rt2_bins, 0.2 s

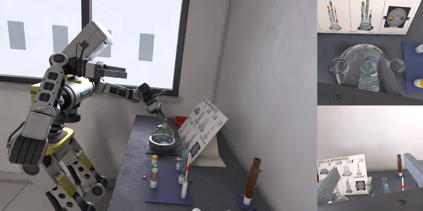R 354 -260 466, 97 24 -7, 24 -97 1, 110. L 525 80 170, 62 -7 -78, -11 -99 0, 26. Base. Camera 511 -999 579, -2 96 -29, 99 5 9

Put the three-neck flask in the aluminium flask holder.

0 128 128 128 128 128 128 0 128 128 124 128 128 128 255 128 128 128
